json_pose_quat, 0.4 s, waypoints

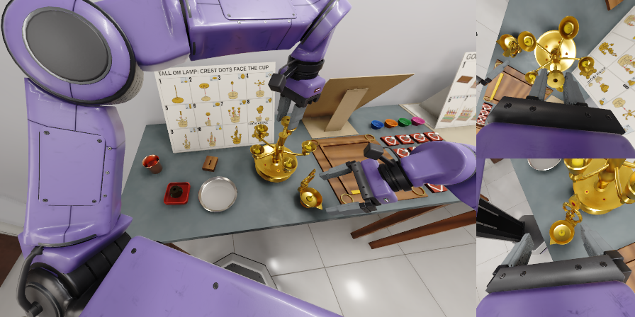R 381 -152 103, -10 64 -76, 99 16 0, 94. L 495 2 222, 0 0 -100, 63 78 0, 33. Base. Head 18 52. Camera 122 23 497, 59 19 -79, 31 -95 0
{"right": {"position": [0.381, -0.152, 0.103], "rotation": [0.262, -0.608, -0.715, -0.224], "gripper": 0.094}, "left": {"position": [0.495, 0.002, 0.222], "rotation": [0.002, -0.335, -0.942, 0.000], "gripper": 0.033}, "base": [0.000, 0.000, 0.000], "head": [0.312, 0.905]}

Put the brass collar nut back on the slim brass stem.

{"right": {"position": [0.381, -0.152, 0.104]}, "left": {"position": [0.494, 0.002, 0.208], "rotation": [0.001, -0.333, -0.943, 0.002], "gripper": 0.000}, "head": [0.314, 0.902]}
